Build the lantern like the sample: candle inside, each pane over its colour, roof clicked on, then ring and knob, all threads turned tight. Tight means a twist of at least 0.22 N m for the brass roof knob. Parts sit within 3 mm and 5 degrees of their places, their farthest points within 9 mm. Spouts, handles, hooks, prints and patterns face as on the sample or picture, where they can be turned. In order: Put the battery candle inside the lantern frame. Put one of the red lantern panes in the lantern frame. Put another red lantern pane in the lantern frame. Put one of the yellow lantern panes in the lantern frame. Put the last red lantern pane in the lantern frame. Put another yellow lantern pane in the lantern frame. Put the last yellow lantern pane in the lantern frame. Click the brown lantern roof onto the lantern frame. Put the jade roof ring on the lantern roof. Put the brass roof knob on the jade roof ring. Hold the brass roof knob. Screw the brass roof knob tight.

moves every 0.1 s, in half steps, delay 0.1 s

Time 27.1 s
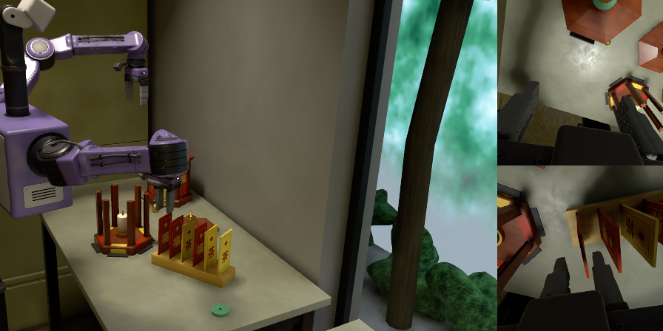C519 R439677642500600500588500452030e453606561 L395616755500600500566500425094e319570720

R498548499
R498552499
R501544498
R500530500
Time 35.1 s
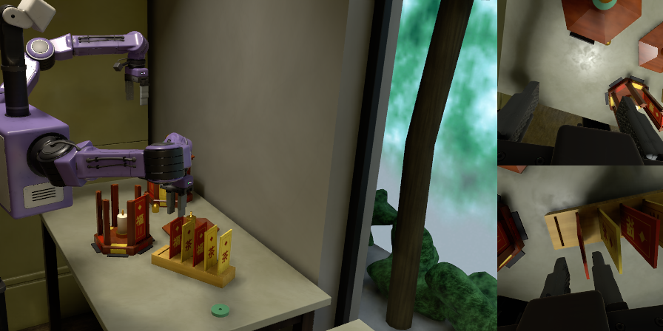C519 R449678637500600500588500452029e451607554 L395616755500600500566500425094e319570720

R500550500
R500536500
R500520500
hold
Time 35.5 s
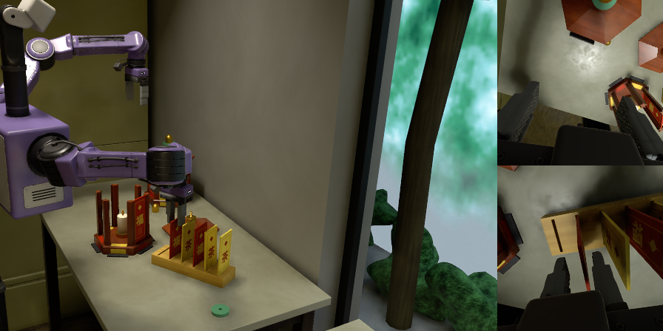C519 R449686637500600500588500453029e452609556 L395616755500600500566500425094e319570720

hold
hold
R500500500500500500471
hold
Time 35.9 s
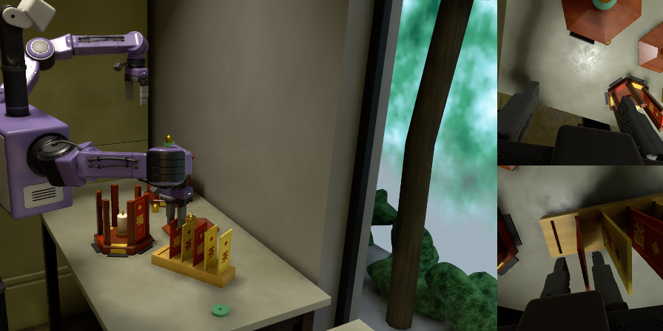C519 R449687637500600500588500452029e452609556 L395616755500600500566500425094e319570720

hold
hold
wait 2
R500482500
R500458500
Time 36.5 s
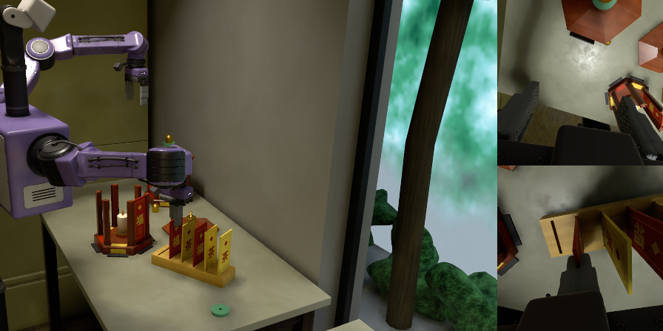C519 R449687637500600500588500452002e452609556 L395616755500600500566500425094e319570720

R499420502e493480486
R493390502500494500500e490468487
R474376510502482501500e491462495
R452374517502466501500e493456505
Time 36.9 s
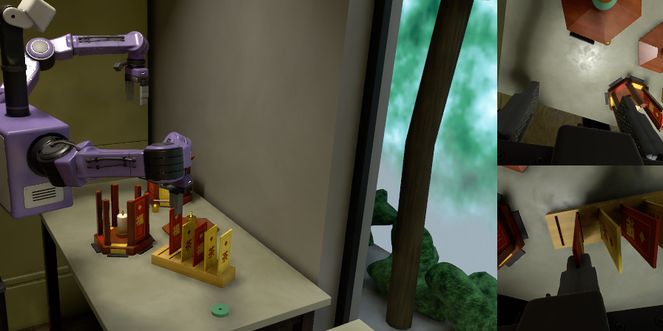C519 R448675637500600500589500454002e451607554 L395616755500600500566500425094e319570720

R434378523502456501500e494452516
R423382527503452503500e494450526
R420384527503450503500e493448528
R416388529503450503500e492446535
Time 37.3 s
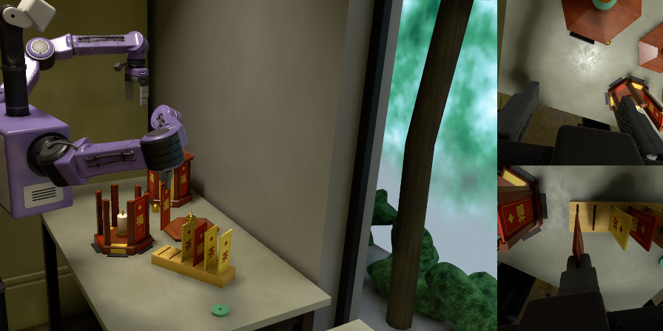C519 R440657640500600502596501472002e450599556 L395616755500600500566500425094e319570720

R408398530504450501500e491446542
R395414535504450501500e491446552
R382442540504450501500e492452563
R373468543504450501500e493460577
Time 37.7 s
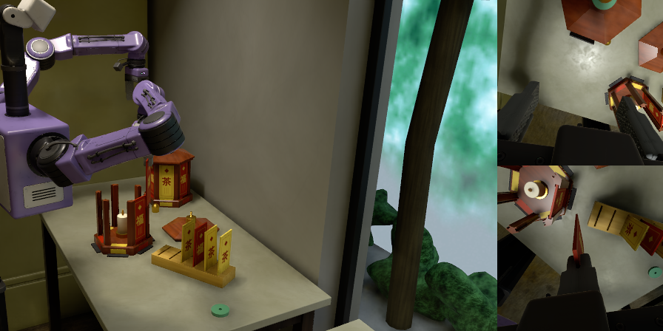C519 R423639645498600504600502503002e449590562 L395616755500600500566500425094e319570720

R366486545504450501500e493466587
R365494547504450501500e489470598
R364498545506450502500
R369500545506452502500
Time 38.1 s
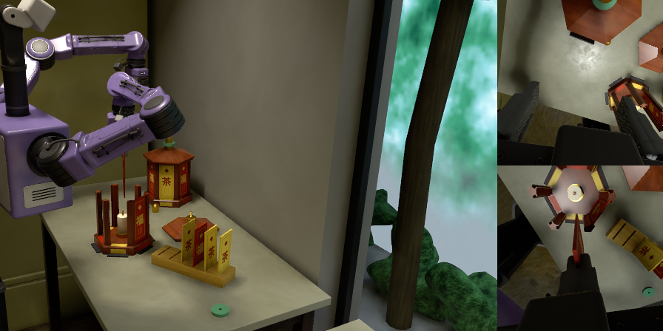C519 R405636651498600505596501527002e447584575 L395616755500600500566500425094e319570720

R395510535506460502500
R428520524504470501500
R463522513504482501500
hold
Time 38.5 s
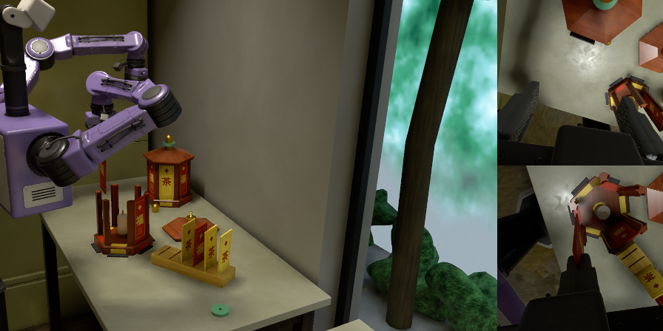C519 R386638658496600506587500550002e443580590 L395616755500600500566500425094e319570720

hold
hold
hold
hold
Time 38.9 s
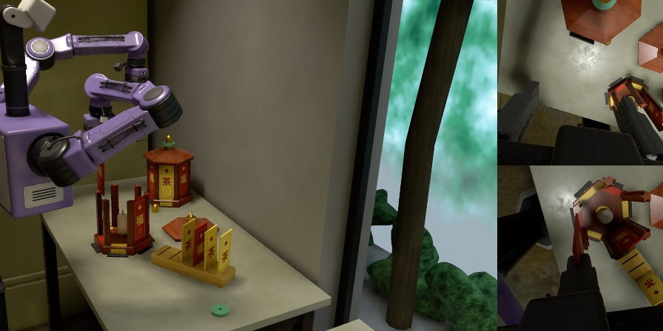C519 R385639658495600507585500552002e444581591 L395616755500600500566500425094e319570720

R500506500e505508504
R501514498e506512505
R504520495
R502520494498500499500
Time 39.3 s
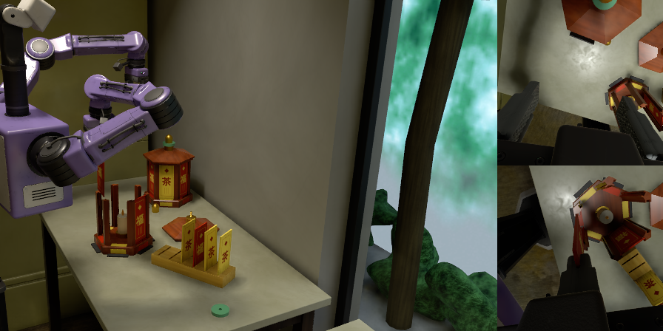C519 R385640658495600507585500552002e444582592 L395616755500600500566500425094e319570720

R500520497497500497500
R495526506494500495500
R491542511489500494500
R490560515486500491500e487510557
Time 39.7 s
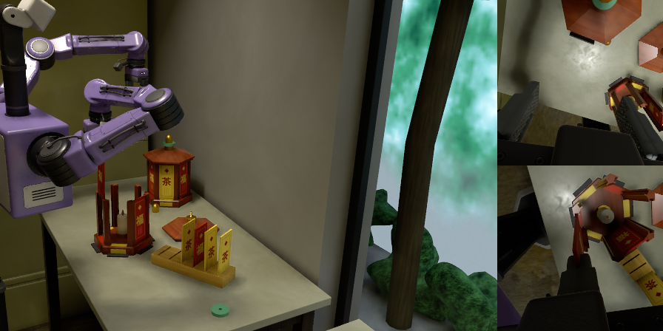C519 R385644658496600506585500552002e444583593 L395616755500600500566500425094e319570720

R493588512e494530557
R495614509493500496500e503548552
R497632503497500497500e511564546
R500638500e514572540
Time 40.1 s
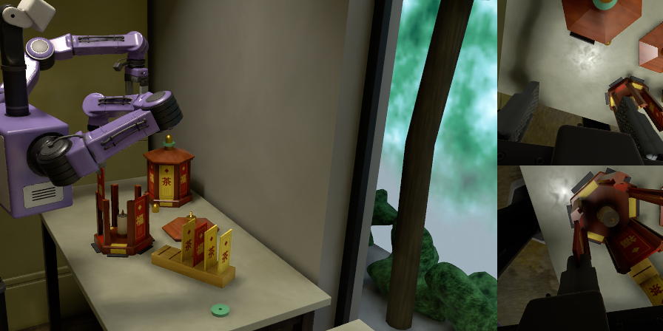C519 R384658660500600500585500552002e443587602 L395616755500600500566500425094e319570720

R500624497e512568533
R500602497
R498570499
R500544500500500500527
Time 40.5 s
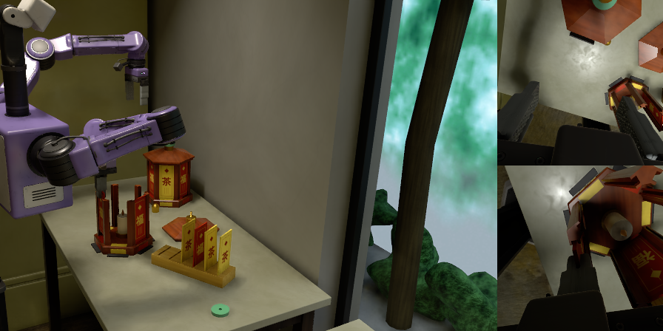C519 R384676660500600500585500552002e445597608 L395616755500600500566500425094e319570720

hold
hold
hold
hold
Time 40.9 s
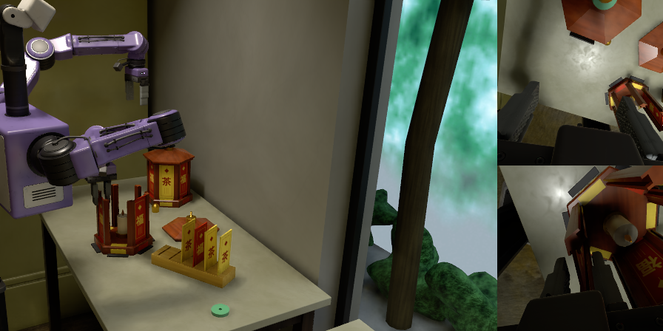C519 R384682660500600500585500552029e445600609 L395616755500600500566500425094e319570720

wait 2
R498478499
R504458498500502500500
R529438487500514500500e511466455
R559434476500530500500e523466423
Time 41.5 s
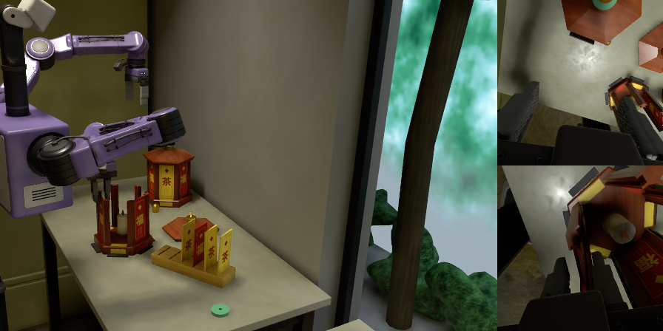C519 R384679660500600500585500552029e445598609 L395616755500600500566500425094e319570720

R594450461500542500500e532478392
R616470454500548500500e534490375
R631490448500550500500e530504366
R634498448500552500500e523514369
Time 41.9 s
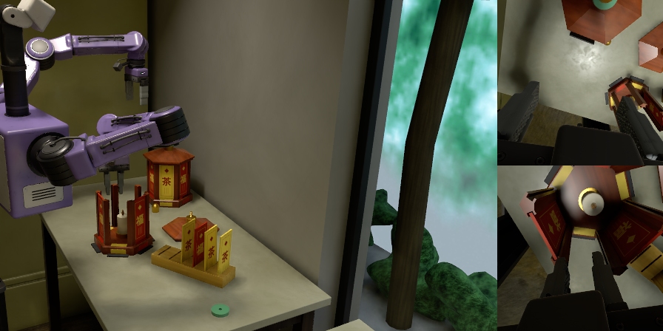C519 R398670654500600500595500532029e449594594 L395616755500600500566500425094e319570720

R634502448500552500500e514520374
R634502448498552499500e506522380
R634506445498552499500e498526389
R634510445498552499500e493530398
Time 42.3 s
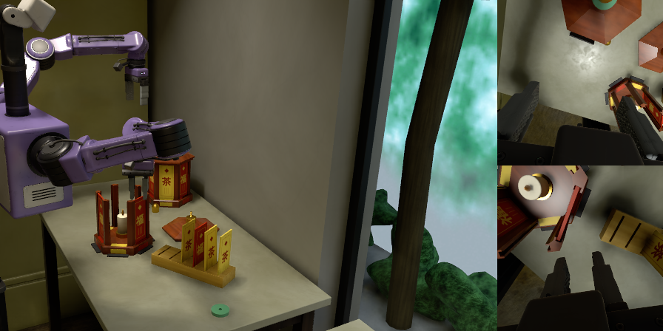C519 R420670646500600501600500504029e452597573 L395616755500600500566500425094e319570720

R636514446498552499500e491534407
R636516446498552499500
R636518446498552499500
R630520447498550499500
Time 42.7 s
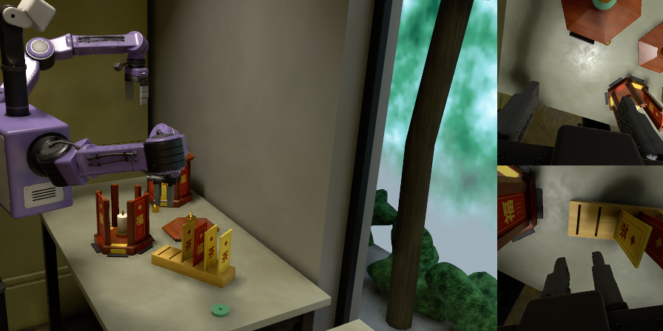C519 R441672638500600500597501475029e451602557 L395616755500600500566500425094e319570720

R603526458498542499500
R571530471498532499500
R536526485
hold
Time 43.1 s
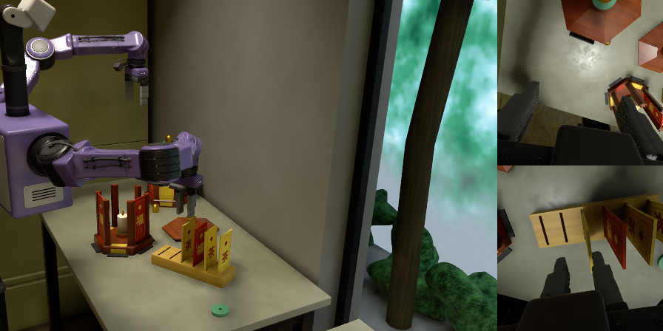C519 R456675632499600500590501455029e449605550 L395616755500600500566500425094e319570720

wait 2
R500500500
hold
R501508498
R501522498
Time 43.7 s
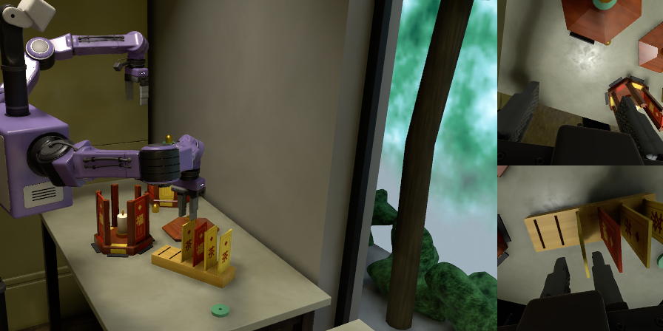C519 R458677631500600500588500452029e449606550 L395616755500600500566500425094e319570720

R500538500
R500552500
R500550500
R500538500
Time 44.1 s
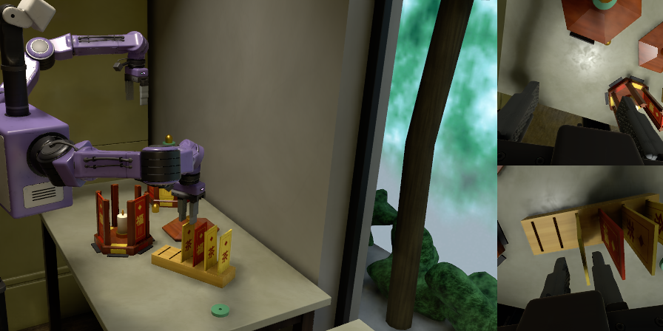C519 R458682631500600499588500452029e450607551 L395616755500600500566500425094e319570720

hold
R498508499
hold
hold
